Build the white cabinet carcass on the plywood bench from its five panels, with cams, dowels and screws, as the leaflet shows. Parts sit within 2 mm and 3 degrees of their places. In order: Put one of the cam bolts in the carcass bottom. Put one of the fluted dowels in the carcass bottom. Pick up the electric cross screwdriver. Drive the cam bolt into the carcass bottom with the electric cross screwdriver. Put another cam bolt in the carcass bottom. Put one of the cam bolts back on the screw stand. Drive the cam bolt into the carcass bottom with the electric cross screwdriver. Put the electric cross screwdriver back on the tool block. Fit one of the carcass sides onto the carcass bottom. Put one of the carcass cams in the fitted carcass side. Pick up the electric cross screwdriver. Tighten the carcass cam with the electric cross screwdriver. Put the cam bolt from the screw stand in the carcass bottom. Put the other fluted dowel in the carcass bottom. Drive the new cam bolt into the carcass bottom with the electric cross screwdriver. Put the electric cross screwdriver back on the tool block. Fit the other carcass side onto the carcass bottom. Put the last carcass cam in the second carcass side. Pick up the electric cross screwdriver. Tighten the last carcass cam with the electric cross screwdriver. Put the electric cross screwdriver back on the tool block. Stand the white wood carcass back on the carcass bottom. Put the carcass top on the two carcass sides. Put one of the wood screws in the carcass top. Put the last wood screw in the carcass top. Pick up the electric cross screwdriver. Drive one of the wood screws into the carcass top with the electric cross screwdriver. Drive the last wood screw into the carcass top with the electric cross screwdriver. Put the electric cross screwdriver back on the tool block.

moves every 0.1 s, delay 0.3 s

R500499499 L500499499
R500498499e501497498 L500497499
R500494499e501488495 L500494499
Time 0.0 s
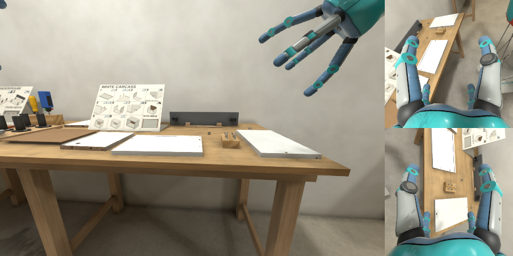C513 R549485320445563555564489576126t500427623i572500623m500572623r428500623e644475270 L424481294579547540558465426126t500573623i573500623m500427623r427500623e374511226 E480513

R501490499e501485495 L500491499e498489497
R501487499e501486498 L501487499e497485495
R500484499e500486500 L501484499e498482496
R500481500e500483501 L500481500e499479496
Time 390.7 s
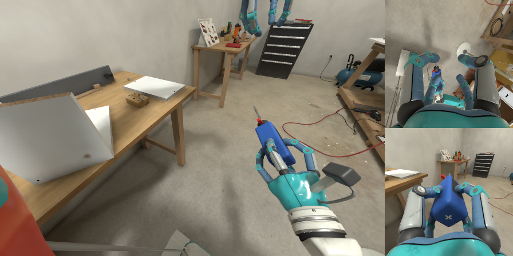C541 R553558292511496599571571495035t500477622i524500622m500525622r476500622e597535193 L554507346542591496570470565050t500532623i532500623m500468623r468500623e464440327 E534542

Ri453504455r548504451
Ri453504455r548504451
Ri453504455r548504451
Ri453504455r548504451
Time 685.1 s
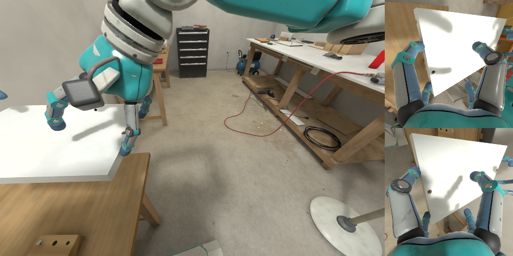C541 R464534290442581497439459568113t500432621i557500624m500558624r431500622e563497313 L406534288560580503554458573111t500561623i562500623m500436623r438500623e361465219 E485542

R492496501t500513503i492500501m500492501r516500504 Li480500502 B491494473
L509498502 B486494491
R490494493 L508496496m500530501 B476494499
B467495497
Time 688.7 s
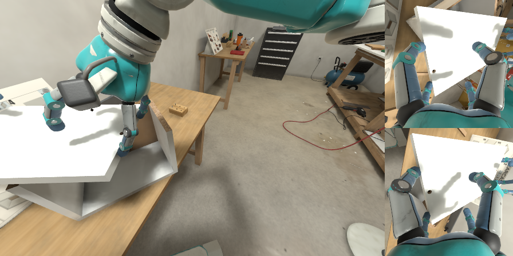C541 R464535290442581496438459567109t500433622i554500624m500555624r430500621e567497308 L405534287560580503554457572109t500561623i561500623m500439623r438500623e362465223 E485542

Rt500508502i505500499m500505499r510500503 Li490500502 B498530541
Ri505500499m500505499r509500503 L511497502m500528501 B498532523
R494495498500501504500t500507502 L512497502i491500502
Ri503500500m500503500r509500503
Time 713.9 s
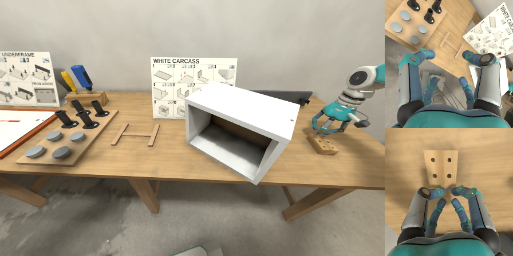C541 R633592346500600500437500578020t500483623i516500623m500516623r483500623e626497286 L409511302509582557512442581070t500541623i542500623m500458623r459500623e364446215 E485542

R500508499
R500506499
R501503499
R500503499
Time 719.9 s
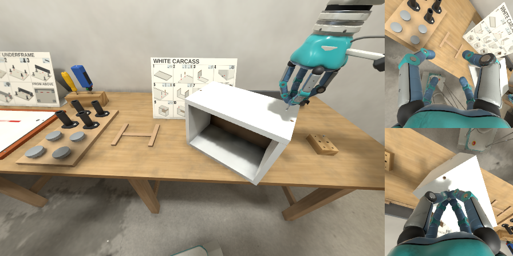C541 R560539316500600500407500537000t500494622i507500622m500506622r494500622e627472292 L409511302509582557512442581070t500541623i542500623m500458623r459500623e364446215 E485542

R507504495494500499500m502490494
R505504496496500499500m502490494
R502503498498500499500m502490494
Rm502490494
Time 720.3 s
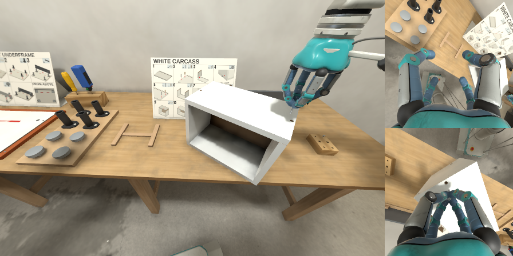C541 R562541314501600493407503536000t500494622i507500622m500506622r494500622e628472291 L409511302509582557512442581070t500541623i542500623m500458623r459500623e364446215 E485542

Rm502490494
Rm502490494
Rm502490494
R500499499m502490494
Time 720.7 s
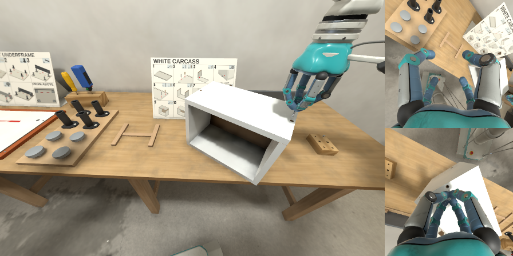C541 R563542313502599490407506536000t500494622i507500622m500506622r494500622e628473291 L409511302509582557512442581070t500541623i542500623m500458623r459500623e364446215 E485542

R501500499t501507496m502490494
R501502499t501507496m502490494
R501503500t501507496m502490494
R500502500t501507496m502490494
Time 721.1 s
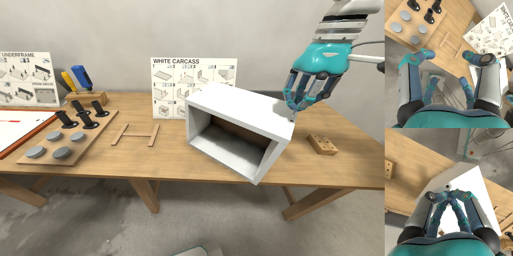C541 R563542313502599490407506536000t500494622i507500622m500506622r494500622e628473291 L409511302509582557512442581070t500541623i542500623m500458623r459500623e364446215 E485542

Rt501507496m502490494
R500500499t501507496m502490494
Rt501507496m502490494
Rt501507496m502490494
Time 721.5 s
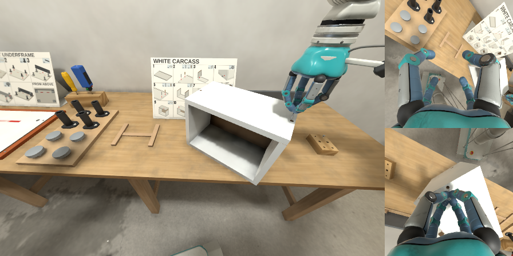C541 R563543313502599490407506536000t500494622i507500622m500506622r494500622e628473291 L409511302509582557512442581070t500541623i542500623m500458623r459500623e364446215 E485542

Rt501507496i491500495m502490494
Rt501507496m502489494
R500500499t501507496m502489494
Rt501507496m502490494
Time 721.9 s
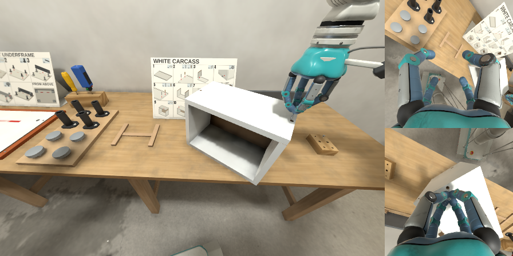C541 R563544313502599490407506536000t500494622i507500622m500506622r494500622e627474291 L409511302509582557512442581070t500541623i542500623m500458623r459500623e364446215 E485542

Rm502489493
Rm502489493
Rt501507496m502490494
Rt501507496m502490494
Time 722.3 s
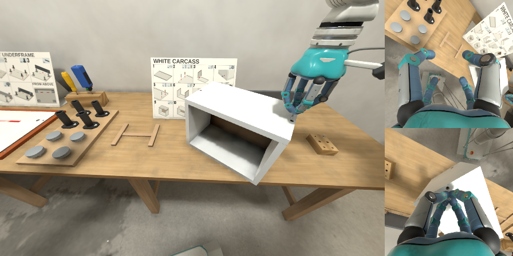C541 R563544313502599490407506536000t500494622i507500622m500506622r494500622e627474291 L409511302509582557512442581070t500541623i542500623m500458623r459500623e364446215 E485542

R501500500t501507496m502490494
Rt501507496m503490494
R500500499t501507496m503490494
Rt501507496m503490494r507500496
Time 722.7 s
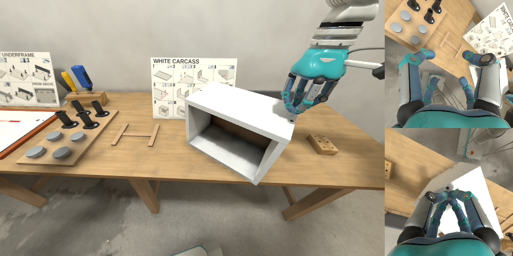C541 R563544313502599490407506536000t500494622i507500622m500506622r494500622e627474291 L409511302509582557512442581070t500541623i542500623m500458623r459500623e364446215 E485542

Rt501507496m503490494
Rt501507496m503490494
Rt501507496m503490494
R500500499t501507496m503490494
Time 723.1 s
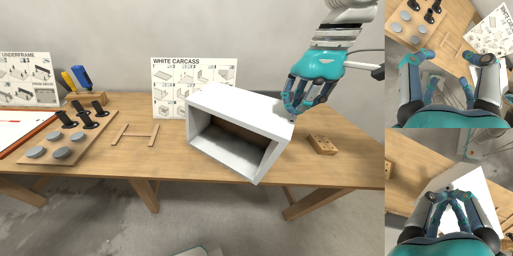C541 R563545313502599490407506536000t500494622i507500622m500506622r494500622e627474291 L409511302509582557512442581070t500541623i542500623m500458623r459500623e364446215 E485542

Rt501507496m503490494
R500500500t501507496m503490494
Rt501508496m503490494
Rt501508495m503490494
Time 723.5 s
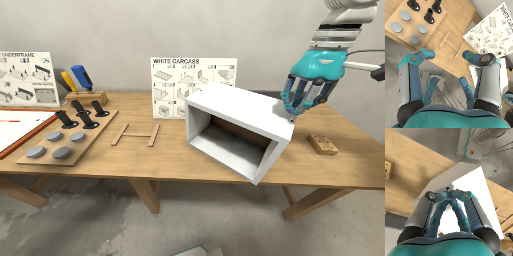C541 R563545313502599490407506536000t500494622i507500622m500506622r494500622e627474291 L409511302509582557512442581070t500541623i542500623m500458623r459500623e364446215 E485542

R501499499t501508495m503490494
Rt501507495m503490494
R500500499t501507496m503489494
R500501499t501507496m503489494
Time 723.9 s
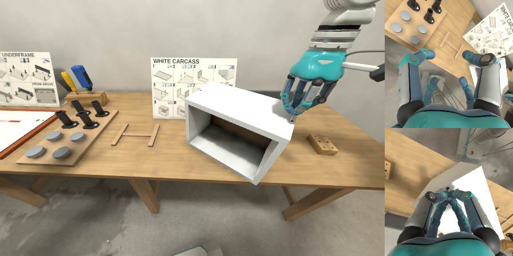C541 R563545314502599490407506536000t500494622i507500622m500506622r494500622e627474292 L409511302509582557512442581070t500541623i542500623m500458623r459500623e364446215 E485542

Rt501507496m503490494
Rt501507496m503490494
Rt501507496m503490494
Rt501507496m503490494
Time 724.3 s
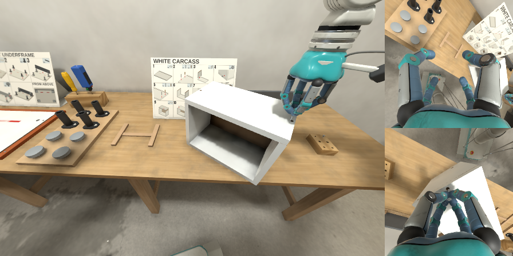C541 R563545313502599490407506536000t500494622i507500622m500506622r494500622e627474291 L409511302509582557512442581070t500541623i542500623m500458623r459500623e364446215 E485542

Rt501507496i490500495m503490494
R501498499t501507496m503490494
R501496499t501507496m503490494
R501496498503500501500t501507496m503490494
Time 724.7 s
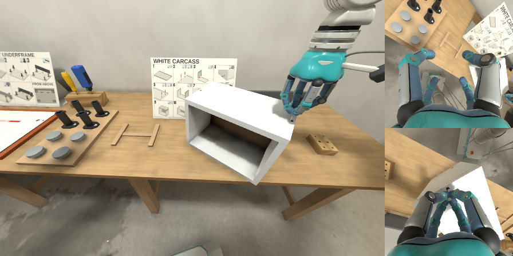C541 R563545313502599490407506536000t500494622i507500622m500506622r494500622e627474292 L409511302509582557512442581070t500541623i542500623m500458623r459500623e364446215 E485542

R501496497506500501500t501507496m503490494
R502497496507500501500t501507496m503490494
R503499497507500501500t501507496m503490494
R502500498t501507496m503490494
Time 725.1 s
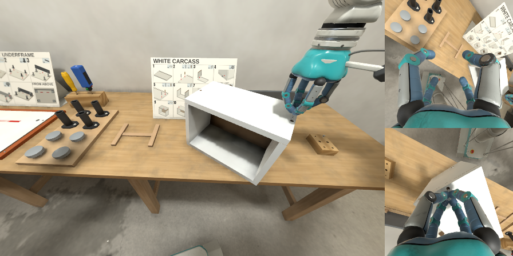C541 R564544313501600493407504537000t500494622i507500622m500506622r494500622e628474291 L409511302509582557512442581070t500541623i542500623m500458623r459500623e364446215 E485542

R501500498502500500500t501507496i490500494m503490494
Rt501507496m503490494
Rt501507496m503490494
Rt501507496i491500495m503490494
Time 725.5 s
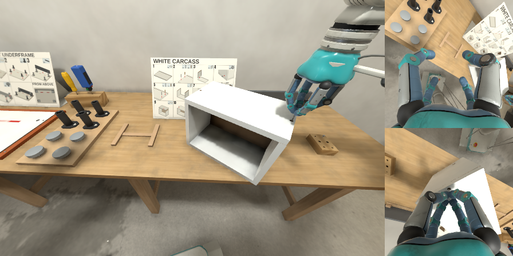C541 R564544312500600501407500537000t500494622i507500622m500506622r494500622e630472288 L409511302509582557512442581070t500541623i542500623m500458623r459500623e364446215 E485542

Rt501507496m503490494
R500500500t501507496m503490494
Rt501507496m503490494
R500501499t501507496m503490494
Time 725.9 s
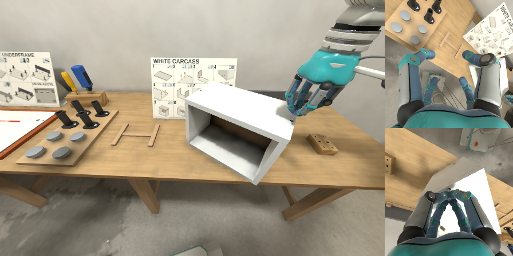C541 R565545312500600501407500537000t500494622i507500622m500506622r494500622e631472288 L409511302509582557512442581070t500541623i542500623m500458623r459500623e364446215 E485542

R500502499t501507496m503490494
R500502499t501507496m504490494
R500502499t501507496m504490494
R501502499t501507496m504490494r506500497
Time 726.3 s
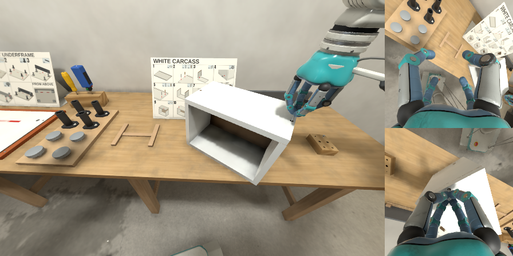C541 R564545312500600501407500537000t500494622i507500622m500506622r494500622e631473288 L409511302509582557512442581070t500541623i542500623m500458623r459500623e364446215 E485542

Rt501507496m504490494
Rt501507496i490500494m504490494
Rt501507496m504490494r507500496
Rt501507496m504490494
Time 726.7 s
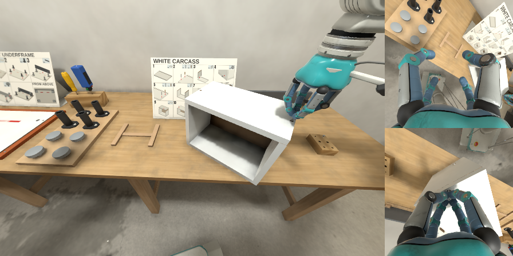C541 R565547312500600501407500537000t500494622i507500622m500506622r494500622e630474288 L409511302509582557512442581070t500541623i542500623m500458623r459500623e364446215 E485542

Rt501507496m504490494
R500502499t501507496i491500495m504490494
R500504499t501507496m504490494
R500505499t501507496m504490494
R500505500t501507496m504490494
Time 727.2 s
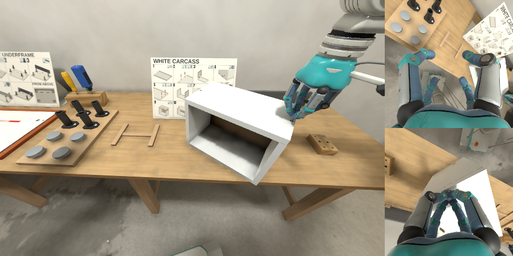C541 R565547312500600501407500537000t500494622i507500622m500507622r494500622e631474288 L409511302509582557512442581070t500541623i542500623m500458623r459500623e364446215 E485542

R500503500t501507496m504490494
Rt501507496i492500495m504490494
Rt501507496m504490494
Rt501507496m504490494
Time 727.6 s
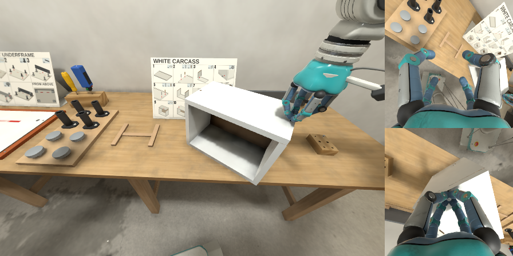C541 R564549312500600501407500537000t500494622i507500622m500506622r494500622e630475288 L409511302509582557512442581070t500541623i542500623m500458623r459500623e364446215 E485542

R501502499500503500500t501507496i491500495m504490494r506500497
R501501499500522500500t501507496m504490494e499500501
R501501499500542501500t501507496m504490494
R500501499500552501500t501507496m504490494
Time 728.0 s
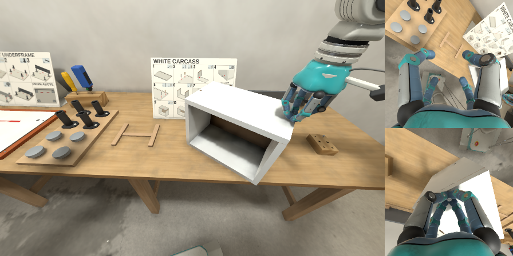C541 R564549313500600502407500537000t500494622i507500622m500506622r495500622e630475289 L409511302509582557512442581070t500541623i542500623m500458623r459500623e364446215 E485542

R500501499500554501500t501507496m504490494
R500502500500555501500t501507496i490500494m504490494
R501501500500553501500t501507496m504490494
R501501500500554501500t501507496i491500495m504490494
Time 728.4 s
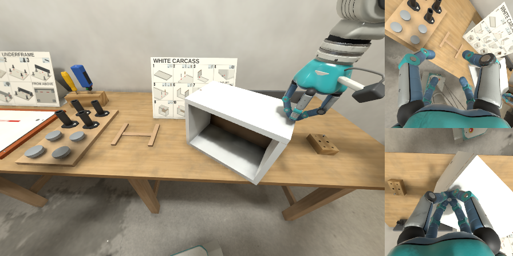C541 R565548312500600502437499577000t500494622i507500622m500507622r494500622e630475288 L409511302509582557512442581070t500541623i542500623m500458623r459500623e364446215 E485542

R501502499500554501500t501507496m504490494e501502499
R500500500500555501500t501507496m504490494
R500499500500550501500t501507496m504490494
R500500500500532501500t501507496m504490494
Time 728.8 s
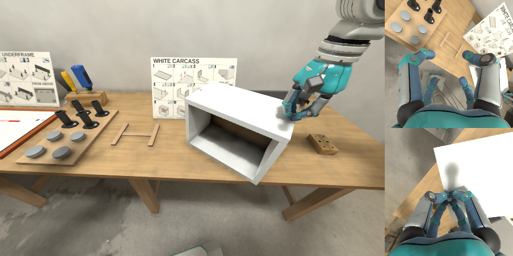C541 R565549312501600502512498599000t500494622i507500622m500507622r494500622e631478288 L409511302509582557512442581070t500541623i542500623m500458623r459500623e364446215 E485542

Rt501507496i490500494m504490494
R500498500t501507496i491500495m504491495
Rt501507496m504491495r507500496
Rt501507496m504491495
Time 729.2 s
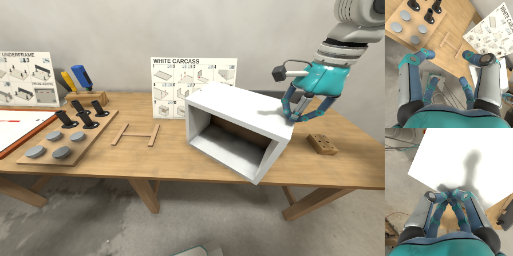C541 R564549312501600501571499570000t500494622i506500621m500506621r494500622e631479287 L409511302509582557512442581070t500541623i542500623m500458623r459500623e364446215 E485542

R501497500t501507496m504491495
Rt501507496m504491495
R500497500t501507496m504491495
Rt501507496m504491495
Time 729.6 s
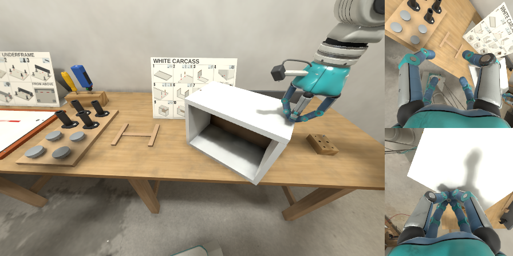C541 R564549312500600501572499569000t500494622i506500621m500506621r494500622e631479287 L409511302509582557512442581070t500541623i542500623m500458623r459500623e364446215 E485542

Rt501507496m504492495
R500497500t501507496m504492495
Rt501506497i493500497m503494497r505500497
Rt500502499i498500499m501498499r502500499
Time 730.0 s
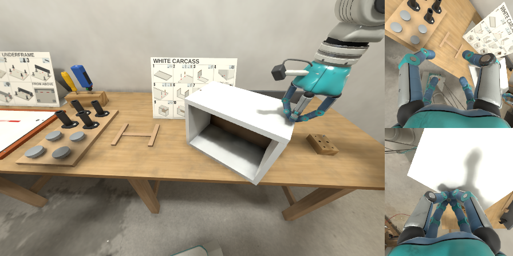C541 R565549312500600501572499569000t500494622i506500621m500506621r494500622e631479287 L409511302509582557512442581070t500541623i542500623m500458623r459500623e364446215 E485542

Rt500499500i501500500m500501500r499500500
Rt500498500i502500500m500502500r498500500
Rt500497500i503500500m500503500r497500500
Rt500497499i504500500m500504500r496500499
Rt500491500i509500501m500509501r490500500
Rm500509501
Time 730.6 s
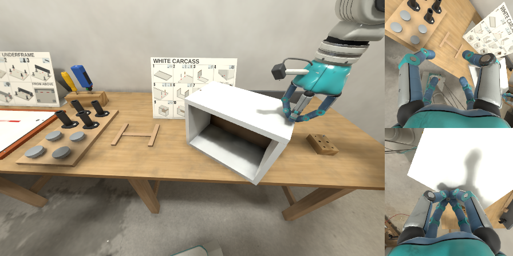C541 R565549312500600501572499569003t500491623i508500622m500507622r492500623e631479287 L409511302509582557512442581070t500541623i542500623m500458623r459500623e364446215 E485542

Ri507500501
Rm500505501
hold
hold
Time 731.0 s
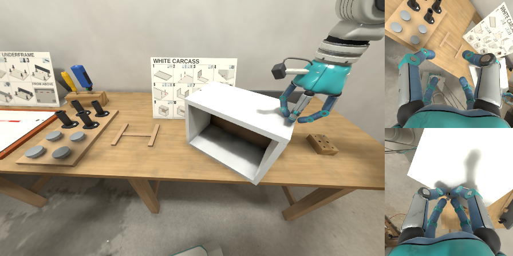C541 R565549312500600501572499569019t500483623i515500623m500515622r484500622e631479287 L409511302509582557512442581070t500541623i542500623m500458623r459500623e364446215 E485542

R500490499m500499500
R501480499t500505498i492500497m500492497r507500497
R508472502500501500500t500502500i499500500m500498500r502500500
R516471504t500506497i491500496m500492496r508500496
R529482508t500499501i502500501m500503501r498500502
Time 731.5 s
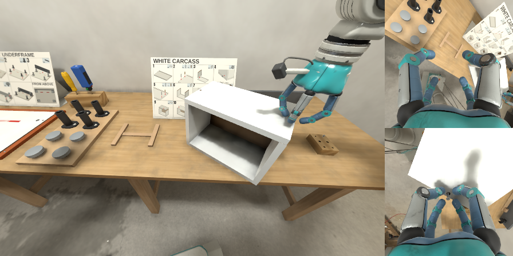C541 R564547312500600501572499569023t500482623i518500623m500518623r481500623e631478287 L409511302509582557512442581070t500541623i542500623m500458623r459500623e364446215 E485542

R540497512500501500500
R545510514500502500500
R546517515
R545521516500501500500
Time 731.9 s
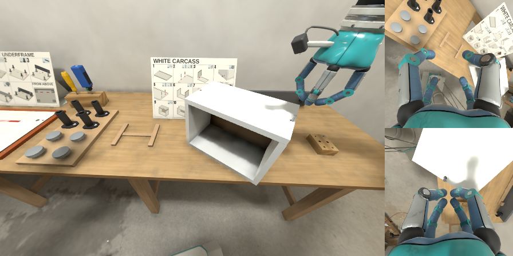C541 R572538315500600501573499569013t500486621i512500621m500512621r487500621e635469282 L409511302509582557512442581070t500541623i542500623m500458623r459500623e364446215 E485542

R543524518
R543525518500502499500
R543525518
R542524518500501500500
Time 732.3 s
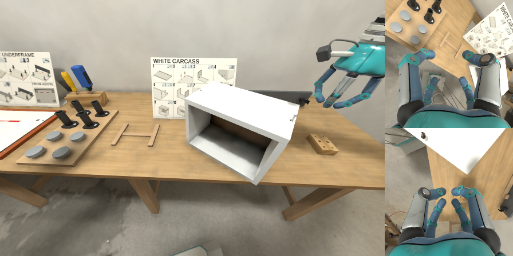C541 R591544322500600501574500567020t500484623i516500623m500517623r483500623e640465274 L409511302509582557512442581070t500541623i542500623m500458623r459500623e364446215 E485542

R542525518500501500500
R542525519501502500500
R542525518
R542523518500501499500
